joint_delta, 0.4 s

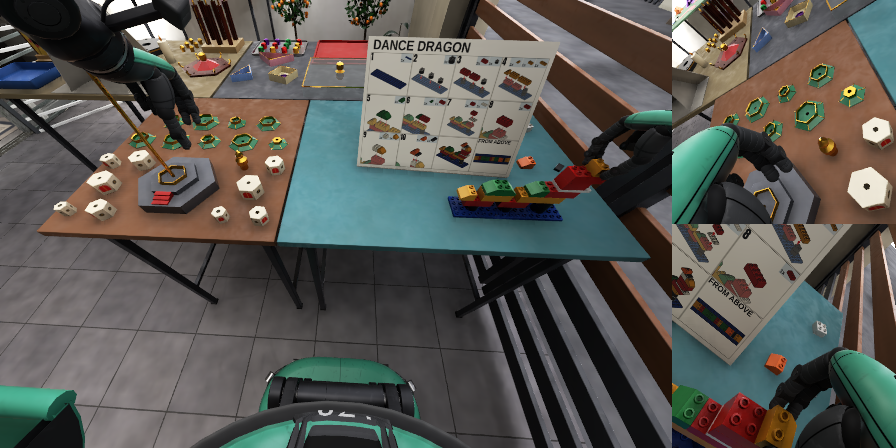R joints 65 88 -51 93 86 -56 6, 536 -497 922, 1 0 -100, 100 0 1, 26, tips 15 24 124, 23 65 126, 6 66 125, -10 43 56, -22 42 51. L joints 106 73 -79 121 66 -86 62, 512 287 1000, 0 0 -100, -96 -27 0, 60, tips 15 -9 125, 23 -84 126, 6 -84 125, -10 -41 66, -22 -39 60. Torso joints 189. Base. Head 3 44. Camera 162 5 1224, 57 4 -82, 5 -100 -1

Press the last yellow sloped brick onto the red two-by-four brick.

R515494516497499464498506t500497500i500504500m500504500r500500500l500500500 L501501500501501500500501t500499500i500500500m500500500r500500499l500500500 B500500500
